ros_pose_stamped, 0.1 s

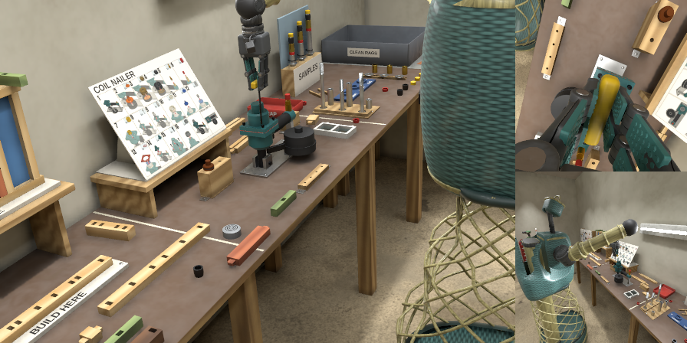R 693 -154 300, 0 0 -100, 100 -7 0, 17. Base. Camera 13 1521 845, 35 -84 -42, -93 -35 -9
pose: {position: {x: 0.6930, y: -0.1540, z: 0.3002}, orientation: {x: -0.732, y: -0.681, z: 0.000, w: 0.001}}
gripper: {position: 0.0166}
base: {forward: 0.0000, left: 0.0000, turn_left: 0.000}

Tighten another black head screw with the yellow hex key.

pose: {position: {x: 0.6930, y: -0.1530, z: 0.2999}, orientation: {x: -0.560, y: -0.828, z: 0.000, w: 0.002}}
gripper: {position: 0.0000}
